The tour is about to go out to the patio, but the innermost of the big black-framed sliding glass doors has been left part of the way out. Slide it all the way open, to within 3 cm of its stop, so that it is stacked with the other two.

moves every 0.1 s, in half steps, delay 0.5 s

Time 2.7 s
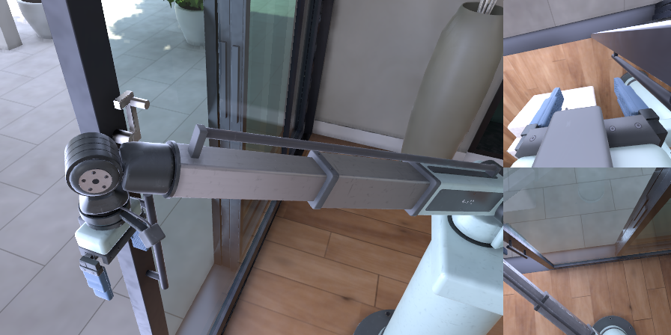C540 R449637347500600500534500594094e471588356

hold
R502500499501500502500
R504500495502500504500
R510500493503500510500
R516500492507500517500
R524502490508500523500
R530502489510500528500
R533502494512500532500
R536502495512500532500
R537504501513500534500
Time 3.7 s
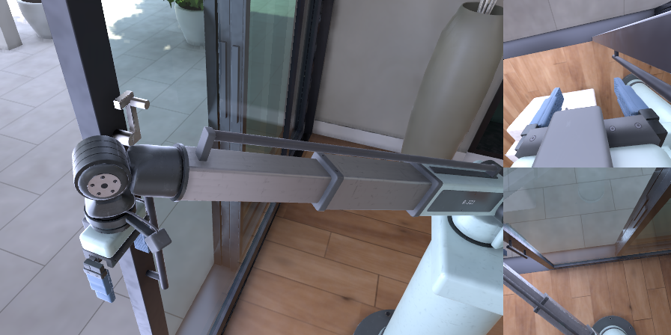C540 R450637346495600502534500594094e474588355

R536506508513500534500
R537506515512500532500
R534506518512500532500
R531506525512500532500
R530506527512500532500
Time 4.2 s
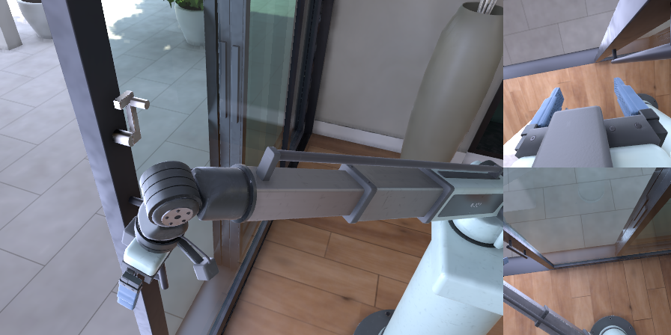C540 R459637344467594512534500594094e496592349

R526506532511500535500
R523506535510500533500
R519504537511500530500
R518502538512500532500
R513502534510500528500
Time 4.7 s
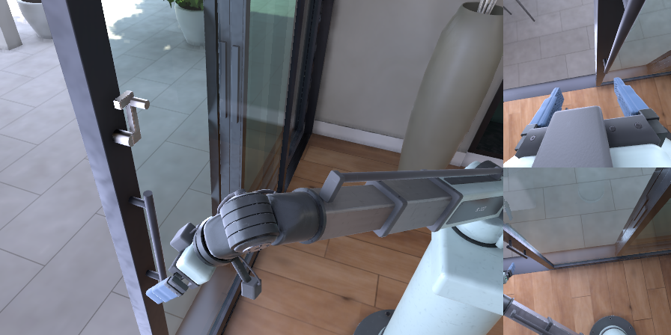C540 R468639350440577522534500594094e521602348

R509502529509500522500
R504500521506500515500
R503500514503500510500
R501500506503500505500
hold
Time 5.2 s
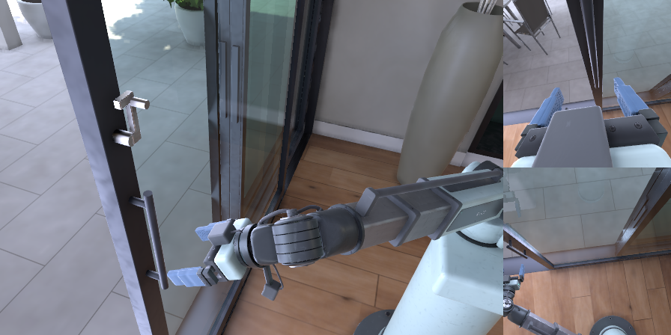C540 R474640360420552529534500594094e539616355

R500500500
hold
R500500500500500500466
R495504503
R487508505500500500464
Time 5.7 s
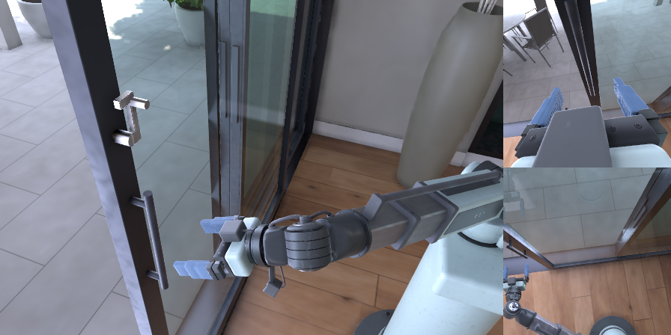C540 R475640364415542531534500594094e544623359

R473514509
R456520516
R444526522500500500463
R440530523500500500462
R446528522
R453522518500500500473
R460520514
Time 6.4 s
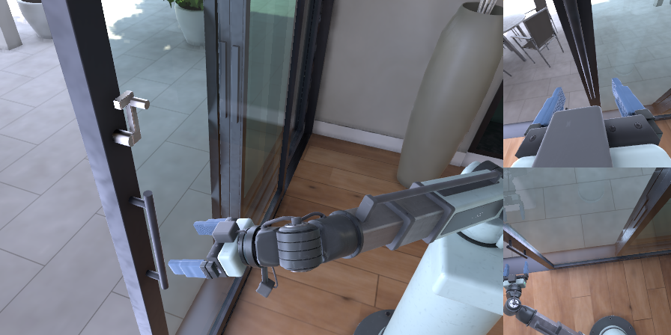C540 R471643365415542531534500594083e542624359

R470516511500500500488
R480510508
R487506505
hold
R498502501
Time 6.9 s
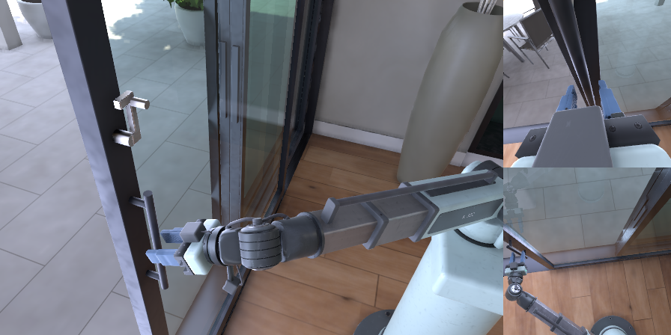C540 R456650371415542531534500594038e528630363

R500500500500500500470
hold
R500500500
R500500500
hold
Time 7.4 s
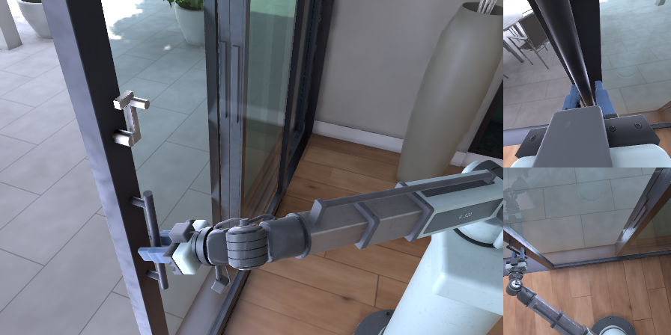C540 R452652372415542531534500594030e523633365

hold
R501500502
R502500504
R504500507
R504500512
R507500517
R508500520
R509500527
R512500532
R516500539
R517500545
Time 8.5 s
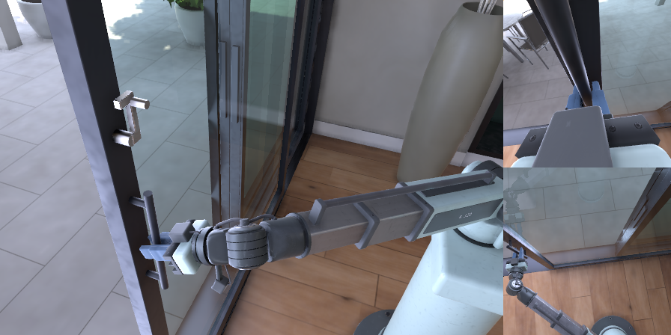C540 R451652372415542531534500594020e523633365

R520500551
R522500554
R522500559
R523500562
R525500566
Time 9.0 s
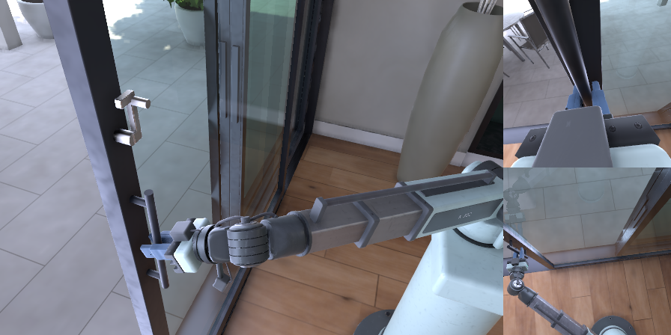C540 R452652373414542530533500595020e524633367

R527500569
R528500576
R531500581
R532500587
R535500592
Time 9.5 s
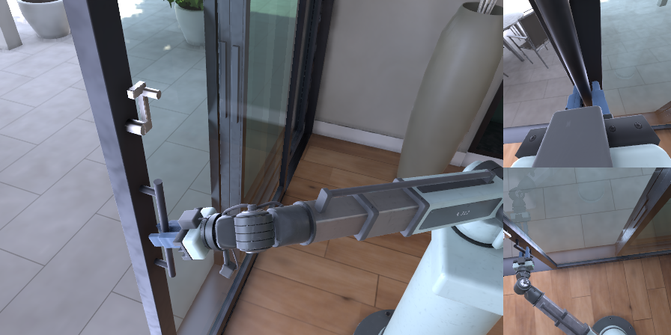C540 R455652381414542529532500595020e527633374

R537500598
R538500602
R539500606
R540500608
R541500609
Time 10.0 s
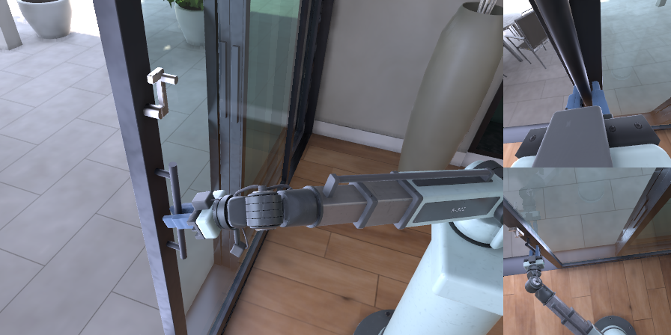C540 R459652394414542529532500595020e532633386

R542500611
R541500614
R541500614
R541500614
R542500611
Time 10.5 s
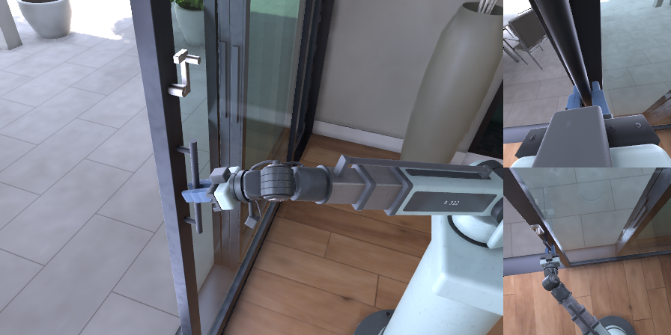C540 R467652415414542529532500595020e540633404

R542500611
R541500609
R540500608
R540500608
R540500608
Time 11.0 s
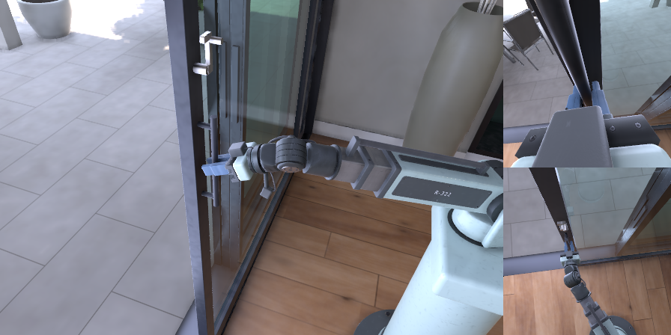C540 R476652439414542529532500595020e550634424

R540500608
R541500609
R541500609
R541500609
R541500609
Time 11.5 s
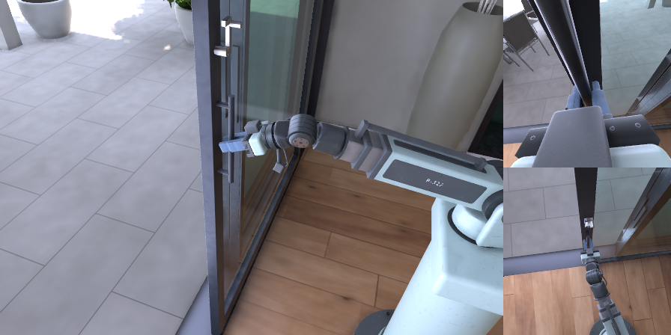C540 R485652463414542530532500595020e558634444

R540502608
R539502606
R538502604
R537502600
R536502599
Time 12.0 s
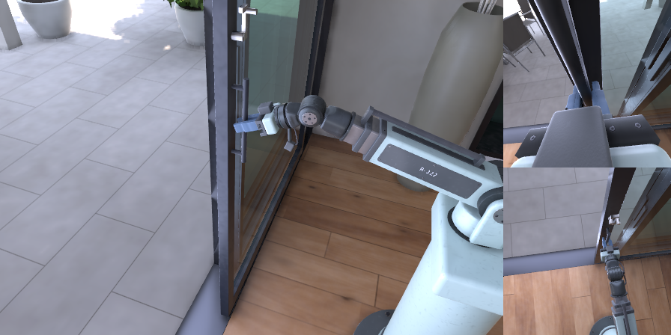C540 R494652487414542530533500595020e566635464

R533502593
R531502585
R528502576
R523502565
R519502553
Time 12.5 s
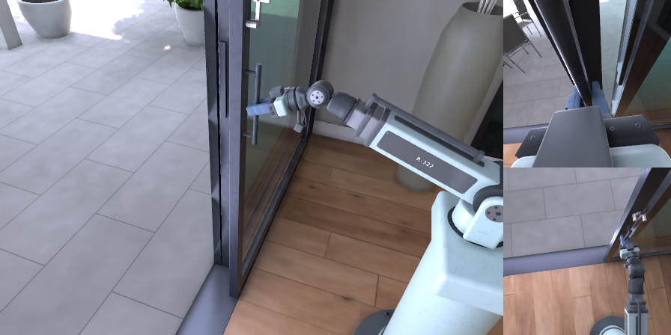C540 R502652511414542530533500595020e573635483

R515502542
R511502535
R509502527
R508502523
R506502520
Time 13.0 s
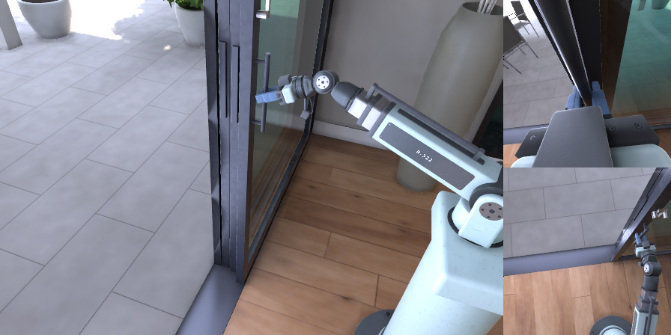C540 R509652530414542530533500594020e578634498

hold
R505502518
hold
hold
R505502513499504498540
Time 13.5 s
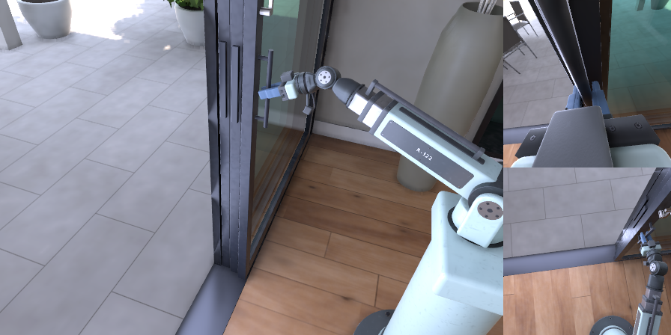C540 R511652535414542530533500594020e579634503

R503502510499504498540
R503500505500502500540
R502500499500502500540
R503498494499502498540
R512494494498500496540
R526488489497500495540
R537482485495500491536
R552474479495500487500
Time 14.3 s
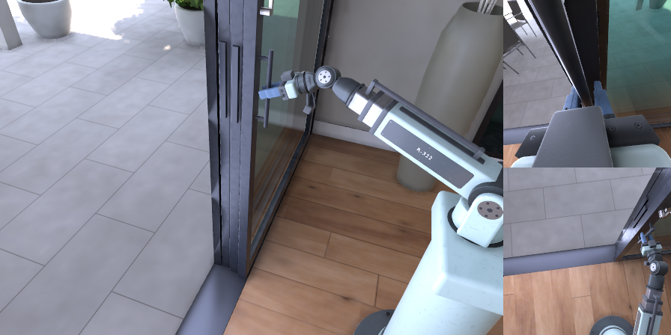C540 R512652536415542531534500594031e580634503

R563468478494500485500
R572462474493500483500
R572460474493500483500
R564462476494500485500
R551468480495500487500
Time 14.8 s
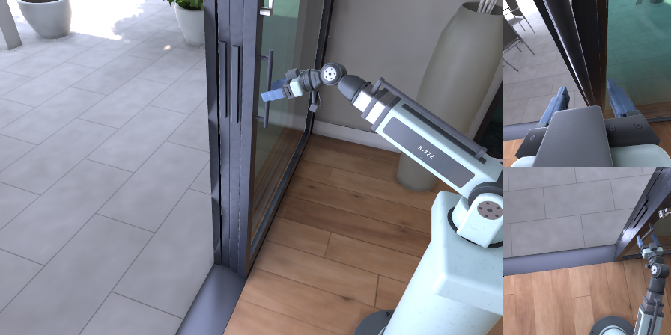C540 R517649533417547530534500594076e583630501

R534480487497500490500
R519488493499500494500
R510494497
hold
hold
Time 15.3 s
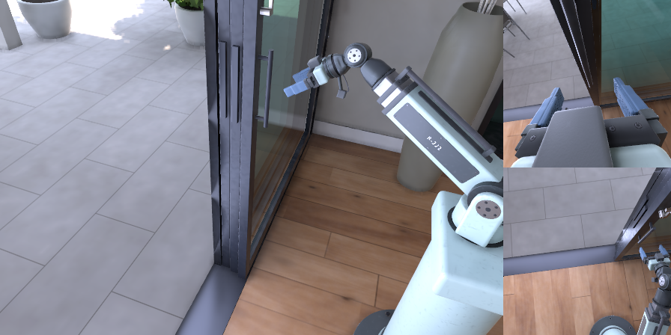C540 R535639527425560527534500594094e595616496

hold
hold
hold
hold
hold
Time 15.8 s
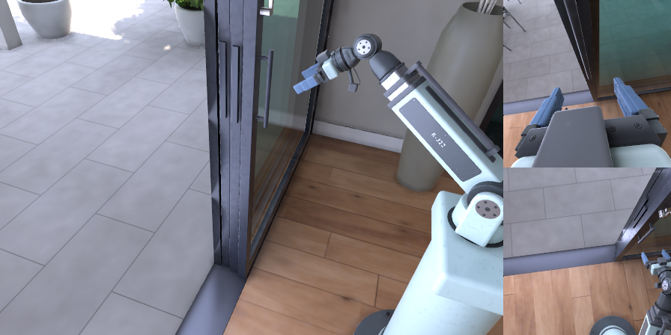C540 R541636525428564527534500594094e598612495

hold
hold
hold
hold
hold
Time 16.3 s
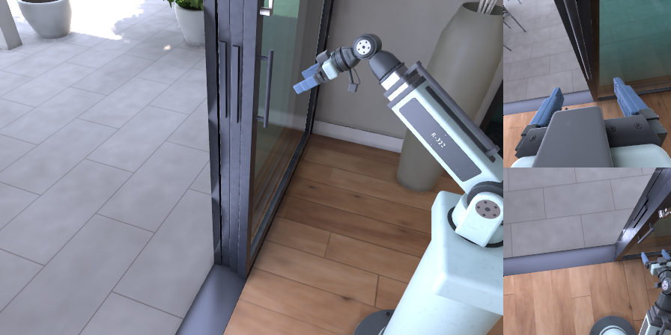C540 R541636525428564527534500594094e598612495

hold
hold
hold
hold
hold
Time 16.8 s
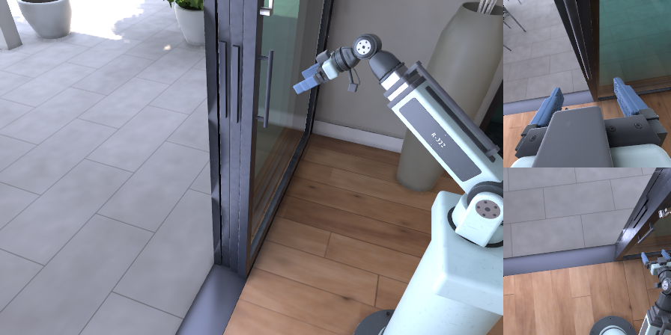C540 R541636525428564527534500594094e598612495

done
